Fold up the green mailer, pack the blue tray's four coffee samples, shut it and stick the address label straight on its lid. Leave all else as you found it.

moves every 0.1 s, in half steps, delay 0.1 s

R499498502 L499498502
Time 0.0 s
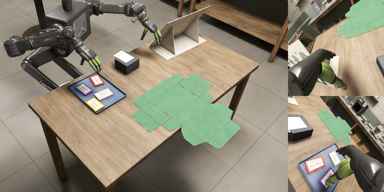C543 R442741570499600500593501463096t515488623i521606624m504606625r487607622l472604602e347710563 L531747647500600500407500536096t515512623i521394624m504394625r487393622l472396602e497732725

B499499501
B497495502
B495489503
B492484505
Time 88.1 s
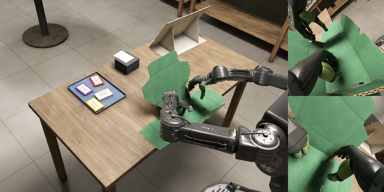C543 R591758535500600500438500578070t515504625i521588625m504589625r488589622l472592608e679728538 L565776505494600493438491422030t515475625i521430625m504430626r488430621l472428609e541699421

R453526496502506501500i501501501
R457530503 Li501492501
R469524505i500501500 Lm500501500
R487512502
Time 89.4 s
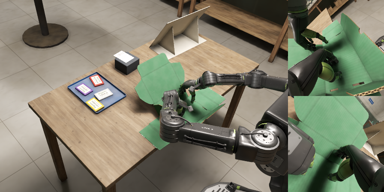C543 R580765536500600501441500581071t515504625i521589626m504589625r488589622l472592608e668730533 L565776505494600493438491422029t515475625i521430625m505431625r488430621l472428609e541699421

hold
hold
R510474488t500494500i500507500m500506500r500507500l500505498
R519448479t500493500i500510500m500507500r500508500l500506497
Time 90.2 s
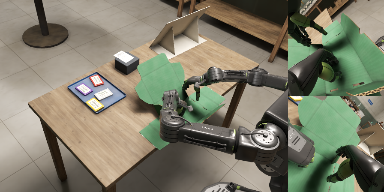C543 R585754531499600501440499580087t515497625i521601625m504596625r488597622l473597606e670727535 L565776505495600493438491422030t515475625i521430626m504430625r488430621l472428609e541699421

R564478518522460530500i500497500e633492529
R568482523523458532500 Li500494500
R570486524523456532500
R569490520523456532500
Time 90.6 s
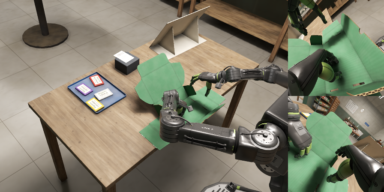C543 R595749534480597512426478563085t515497625i521597626m504597625r488597622l472598606e696726541 L565776505495600493438491422030t515475625i521431626m504430625r488430621l472428609e541699421

R574498511521462532500
R580504500518466531500
R571512489511476524500e606452464 Lm501500500
R558518481505486518500
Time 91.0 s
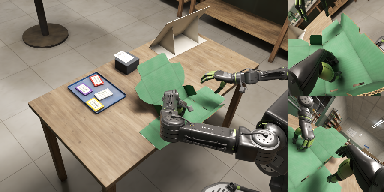C543 R612747538451585518420448529085t515497625i521597625m504597625r488597622l472598606e730717536 L565776505494600493438491422029t515475625i521431625m504431625r488430621l472428609e541699421

R551520478502490513500
R551520478502490513500 Li501494502
R545520478503490511500e542490467
R539524477503492509500e534502467
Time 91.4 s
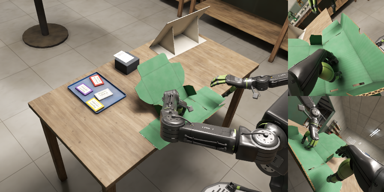C543 R623750533439578515425437520085t515497625i521597625m504597625r488597622l472598606e744712528 L565776505494600493438491422029t515475625i521431625m505431625r488430621l472428609e541699421

R532522477503492511500e532520458
R527526475501494509500e530536451
R500536466501502503500e503548471
R470542461501506498500e473554498
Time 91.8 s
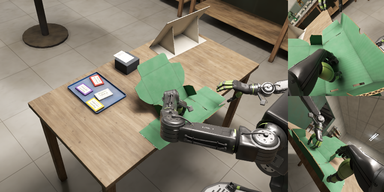C543 R630755528432573512429431514085t515497625i521597625m504597625r488597622l472598606e751715520 L565776505494600493438491422029t515475625i521431625m505431625r488430621l472428609e541699421

R459524477499506496500e461540517
R462504501500506494500
R466486521499506496500 Li500493501
R468476534499506496500
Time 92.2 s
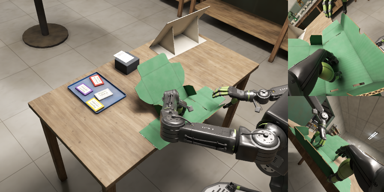C543 R623761524435574516428433518085t515497625i521597625m504597625r488597622l472598606e745724522 L565776505494600493438491422029t515475625i521431626m505431625r488430621l472428609e541699421

R463476537499508496500
R458480535499510496500
R450482526499512496500
R446484519497516495500
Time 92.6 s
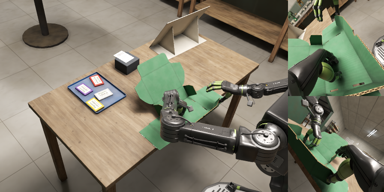C543 R615757532439577519427436523086t515495624i521597625m504597625r488597622l472598606e737724528 L565776505494600493438491422029t515475625i521431625m505431625r488430621l472428609e541699421

R442486503498516493500t499502500
R440486492498516493500t499503500
R444490478497516491500
R450494465493518487500e410536505
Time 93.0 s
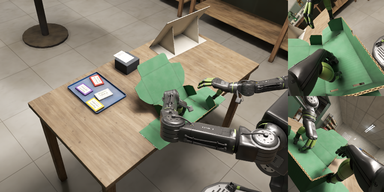C543 R603755534445580524427440533086t514495624i521597625m504597625r488597622l472598606e722731533 L565776505494600493438491422029t515475625i521431625m505431625r488430621l472428609e541699421

R460496454492516485500t501503500
R469500446493514483500
R482508444492512485500t502501501
R491514443492510485500
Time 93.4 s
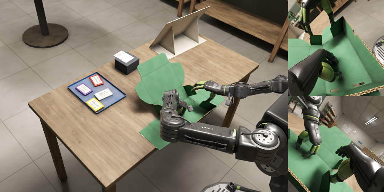C543 R595755526457587526426450544083t514498624i521597625m504597625r488597622l472598606e703738532 L565776505494600493438491422029t515475625i521431625m505431625r488430621l472428609e541699421

R502518446493506489500
R510520449495502494500t502499500
R510516468497500497500
L502510494
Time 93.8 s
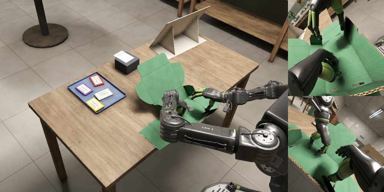C543 R595759514465591523424458550083t515499625i521597625m504597625r488597622l472598606e695745528 L565776505495600493438491422029t515475625i521430625m505431625r488430621l472428609e541699421

R501500498t501498499
hold
Rt501497499
hold
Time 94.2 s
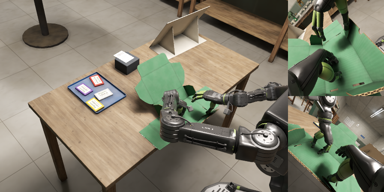C543 R595760513466591522424459550084t515498624i521597625m504597625r488597622l472598606e695745527 L565776505494600493438491422029t515475625i521430625m505431625r488430621l472428609e541699421

R499486502
R496462505t501498500e483482515 Li501494501
R498444508
R503442509501498503500
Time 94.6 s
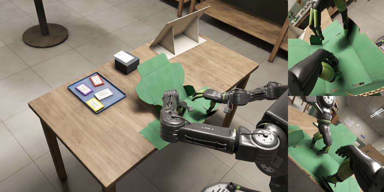C543 R595757513466591522424459550086t516496624i521597625m504597625r488597622l472598606e693744528 L565776505494600493438491422029t515475625i521430625m505431625r488430621l472428609e541699421

R512442521501492509500t500500501
R517434545500486519500t499501500
R528436563500480527500
R540446573500472534500t499501500
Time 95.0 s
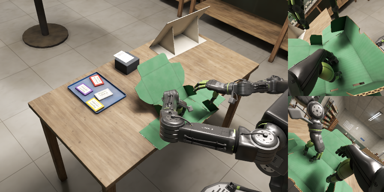C543 R596743518458589521424454546086t516496625i521597625m504597625r488597622l472598606e698737534 L565776505494600493438491422030t515475625i521430625m505431625r488430621l472428609e541699421

R553470571502472532500
R568506563507478530500 Li500494502
R573538548512490523500e614470456
R567556527513506512500e578506447
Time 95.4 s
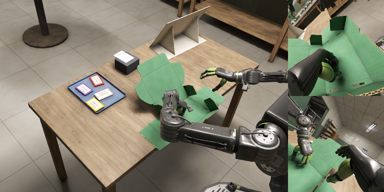C543 R606737533436576513430436530085t515496624i521597625m504597625r488597622l472598606e729723534 L565776505494600493438491422029t515475625i521431625m505431625r488430621l472428609e541699421

R558562516512520508500e554540433 Li500493501
R556558507512528508500
R560554502512532508500
R566552498513534511500
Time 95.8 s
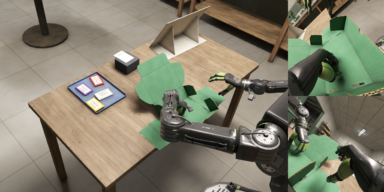C543 R619748538432568527439427530085t515497625i521597625m504597625r488597622l472598606e743729520 L565776505494600493438491422029t515475625i521431626m505431625r488430621l472428609e541699421

R569550492515538513500e530580338
R568552490513536512500e513570330
R540554498508522507500 Li501493501
R513558506
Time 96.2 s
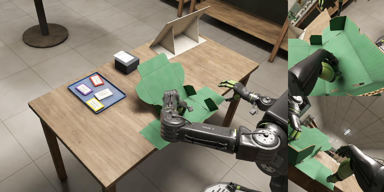C543 R634758538436558549454419536085t515497625i521597625m504597625r488597622l472598606e750744488 L565776505494600493438491422029t515475625i521431625m505431625r488430621l472428609e541699422

R497558510500504500500 Li501493501
R490550512
R479526521500500500500
R471508531
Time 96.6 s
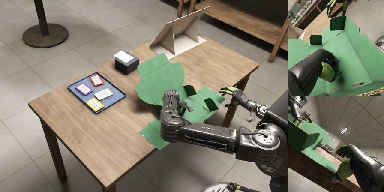C543 R635769540437557553457418537085t515497625i521597625m504597625r488597622l472598606e745750480 L565776505494600493438491422029t515475625i521431625m505431625r488430621l472428609e541699422

R466498535
R469496532
R483496520
hold
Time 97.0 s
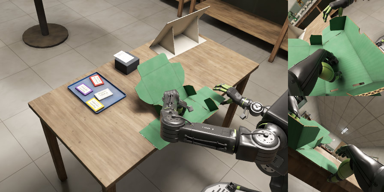C543 R628771548437557553456418537086t515496624i521597625m504597625r488597622l472598606e738755484 L565776505494600493438491422029t515475625i521431625m505431625r488430621l472428609e541699421

Rt500501500
hold
R500490500
R497464501499496497500t500501500
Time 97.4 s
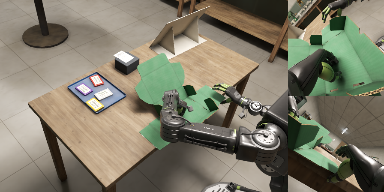C543 R628771548437557553456418537086t515496624i521597625m504597625r488597622l472598606e738755485 L565776505494600493438491422029t515475625i521430625m505431625r488430621l472428609e541699421

R497442501499492497500t500502500e525466554 Li501494501
R494430498499490497500e531448581
R489432494497488497500e525442587
R483436488497488497500e513444584
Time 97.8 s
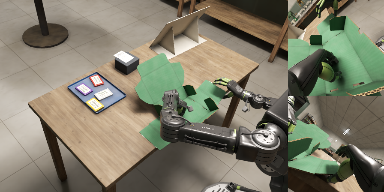C543 R627759548436559548453419535086t515496624i521597625m504597625r488597622l472598606e742748495 L565776505494600493438491422030t515475625i521430625m505431625r488430621l472428609e541699421

R476438482497488497500
R471442478497488497500
R466446475497488495500
R463452470499488496500
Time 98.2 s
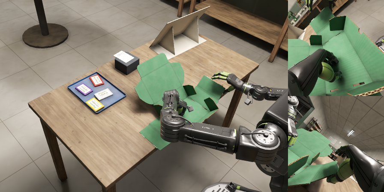C543 R621747544433562541447422533085t515496624i521597625m504597625r488597622l472598606e743738511 L565776505494600493438491422030t515475625i521430625m505431625r488430621l472428609e541699422

R461456465499488497500t500502501 Li500495501
R458462462497488497500
R454468460497488495500
R451476457499488496500 Li500495502
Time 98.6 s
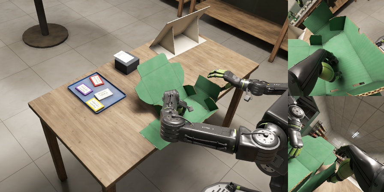C543 R614740537432565535443424530085t515497624i521597625m504597625r488597622l472598606e736734521 L565776505494600493438491422030t515475625i521430625m505431625r488430621l472428609e541699422

R451482455499490497500
R449490455498494499500e438528512
R456496459498496499500e442530503
R476498476e467520498
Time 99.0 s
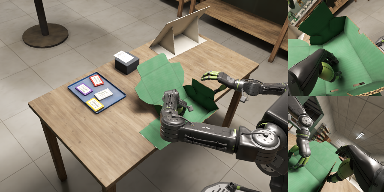C543 R602736527432567530439425526085t514497625i521597625m504597625r488597622l472598606e724739526 L565776505494600493438491422029t515475625i521431626m505431625r488430621l472428609e541699422

R492498491500500500500t502502500e490506499 Li500494501
Rt502501500
Rt503501500 Li500494500
R501498498
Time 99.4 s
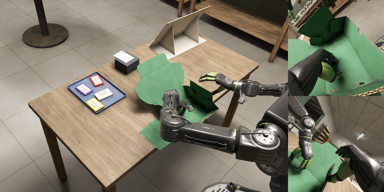C543 R600736525432567529438426526084t514498624i521597625m504597625r488597622l472598606e719741525 L565776505494600493438491422029t515475625i521431626m505431625r488430621l472428609e541699422

Li501494500
Rt502500500
R507500504
R530504524501504503500
R552508541501508503500
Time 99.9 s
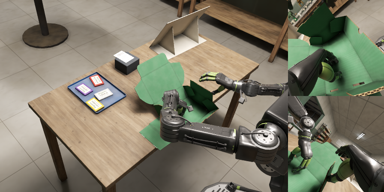C543 R601737526432567530439425526084t515498624i521597625m504597625r488597622l472598606e720741525 L565776505494600493438491422030t515475625i521430625m505431625r488430621l472428609e541699422

R561512546501508503500t501499500 Li500496502m499500501
R561514538501508503500 Lm499500500
R565522518501510503500e567478467
R569528501503512503500e567484454
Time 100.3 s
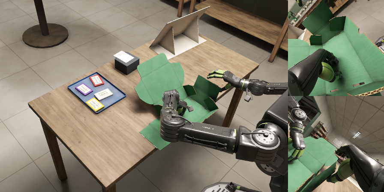C543 R615739535432565534442424529085t516497624i521597625m504597625r488597622l472598606e735734522 L565776505494600493438491422029t515475625i521431626m504431625r488430621l472428609e541699421

R570532491503512503500t499500500e566488443
R562528490501510503500e555490444
R535516494e531494468
Re509498490
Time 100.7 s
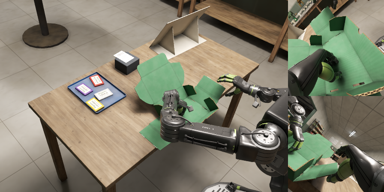C543 R627745534433563539446422532085t515497624i521597625m504597625r488597622l472598606e749731511 L565776505494600493438491422029t515475625i521431626m504431625r488430621l472428609e541699422

hold
R498500499
hold
Rt500498500i500502500m500501500r500497500
Rt500496500i501505500m501504500r500479496l501488504
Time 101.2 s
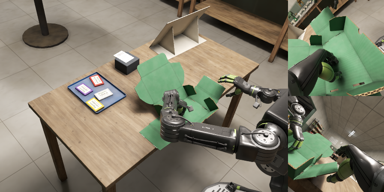C543 R628746534433563540446422532085t515497624i521597625m504597625r488597622l472598606e750731510 L565776505494600493438491422029t515475625i521431626m504431625r488430621l472428609e541699422

Rt500493499i502505500m502507500r501453479l505459499 Li501495500
Rt500493499i502505500m502508500r502450455l507443476
Ri502504499r502469452l505458453
Ri501503499l501484459
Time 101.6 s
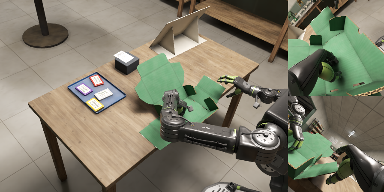C543 R628746534433563540446422533096t515490624i523603625m506604626r489549599l477554603e750731510 L565776505494600493438491422030t515475625i521430625m504431625r488430621l472428609e541699422

R501498498l500500481
Rr500500496l501500496
Rl501500498 Li500496502
Lm501500501
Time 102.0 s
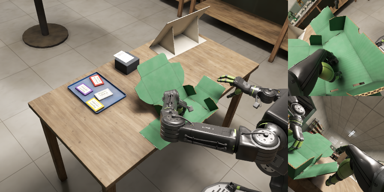C543 R628746534433563540446422533096t515488623i524606624m506606626r490540567l479538563e750731510 L565776505494600493438491422030t515475625i521430625m504431625r488430621l472428609e541699422

hold
Rl500500499
Rl500500499
Lm499500500
Rl500501499 Lm499500499
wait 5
Li501495500
hold
hold
hold
hold
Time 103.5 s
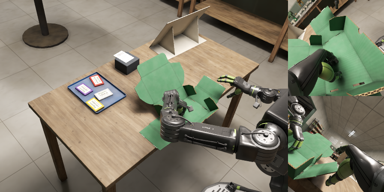C543 R628746534433563540446422533096t515488623i524606624m506606626r490540566l479539560e750731510 L565776505494600493438491422029t515475625i521431625m504431625r488430621l472428609e541699422

hold
hold
Li500496502
hold
Li500496502
hold
hold
hold
hold
hold
hold
Li501495500
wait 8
Li500496502
hold
hold
Li500496501
hold
hold
R498502493501500503500t500502501i500499501m500499500 L500506492
R494520465508502509500t500516502i500484502m500488500 L500478492
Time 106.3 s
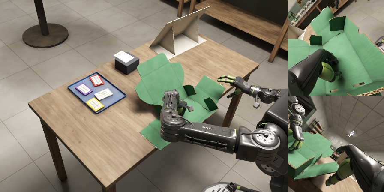C543 R629746534433563540446422533096t515488623i524606624m506606626r490540566l479539560e750731510 L565776505494600493438491422029t515475625i521431626m504431625r488430621l472428609e541699422

R489540434512504516500t500516501i500484501e489586390 L500448492
R488546412509502518500t500512501m500489500e486582372 L497422495i500501499
R489546402504498514500t500505500i500492499m500488500e487556387 L498414493i500503499e495452490
R484542403496494511500i500488500m500488500e488532425 L488428490502498492500e492470479
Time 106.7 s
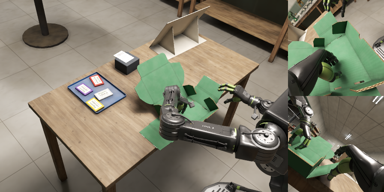C543 R626753523428554545455416529074t515503626i524590625m506594626r490540566l479539560e748745490 L565766505494599492438490422031t515475625i521428626m504431625r488430621l472428609e540694420

R477534405487488508500t500501498i500487500m500488500 L476450488508496482500
R465526411476484503500t500507499i500488500m500488500 L464474487514492469500i500501500
R450520417467482498500t500510500i500488500m500488500 L457486482517490459500
R439514420470478495500t500511500i500488500m500487500e455536477 L452492479519488453500
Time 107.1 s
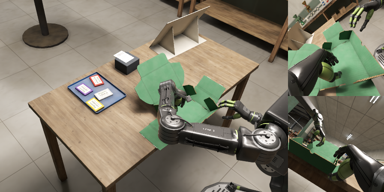C543 R622761503423553535458416534055t515507625i524576625m506578626r490540566l479539560e745751477 L561755503507600498440502420029t515475625i521430626m504431625r488430621l472428609e538693412

R432512422478474491500t500511500i500490500m500488500e445536521 L450496478519488453500
R430516428492474485500t500511500i500495500m500494500e434536549 L452500479520488456500
R429524434508476482500t500511500i500497500m500496500e423534551 L453500481520488456500
R426530435524478482500t500509500i500499500e414532540 L467502485514490469500e511550485
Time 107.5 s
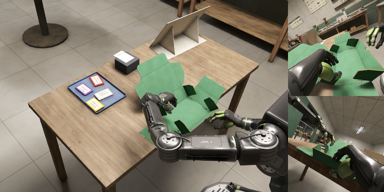C543 R607765485423563512445426538028t515521625i524563625m506564626r490540566l479539560e733759478 L552754499539591514453533418029t515475625i521431626m504431625r488430621l472428609e538706402

R426532437535480484500t501510497i499494498m500493497r500500499l500500498e411530524 L485500493506496487500
R449524457528486490500t500505500i500499500m500499500r501500500l500500499e435520513
R481510481t501511497i499495499m500495498r500500499l500500499
Rt499497501i500503501m500503501 L506498500
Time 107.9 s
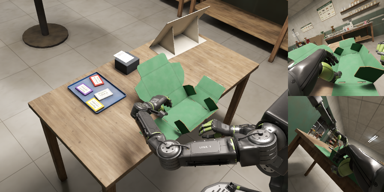C543 R592772473429568515433427516012t516532623i523559624m506559624r490540566l478539559e716765483 L548754497551583522462544419029t515475625i521431626m504431625r488430621l472428609e539712401

R506498502500500500500t499498501r499500500l501500501
Rr500500501
hold
Lt508497500i501493500m500498501
